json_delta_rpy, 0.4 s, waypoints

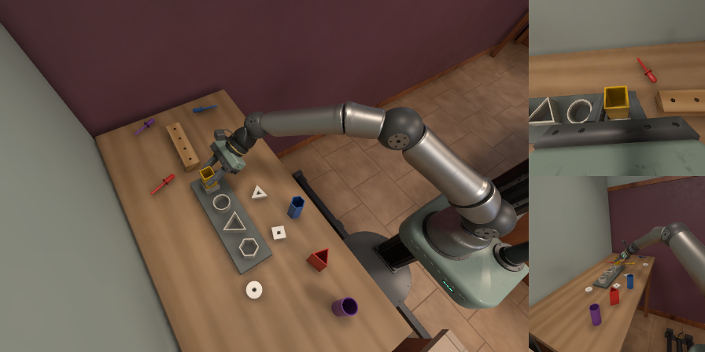R 628 -535 90, 79 1 -61, 2 -100 0, 35. Base. Camera 731 -121 788, -32 -40 -86, -84 53 6

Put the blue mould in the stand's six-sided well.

{"arm": {"position": {"x": -1.6, "y": -0.1, "z": 3.5}, "grip": 0.46}}
